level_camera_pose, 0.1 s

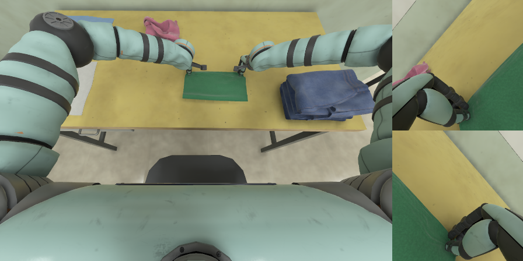R 213 512 472, 0 100 1, 1 -1 100, 2, tips 12 30 105, 18 46 106, 3 44 106. L -33 511 476, 0 100 0, -2 0 -100, 0, tips 13 -31 105, 18 -42 105, 3 -42 106. Base. Head 0 63. Camera 1325, 0 95 32, 100 0 0
R553628368500600501501499600002t500500500i500500500m500500500 L492628369500600500498500400000t500500500i500500500m500500500 B500500500 E500500

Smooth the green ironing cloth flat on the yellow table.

R553629367500600500501500600001t500505500i500492498m500494500 L492628369500600500499500400000t500493500i500503499m500504499 E500499
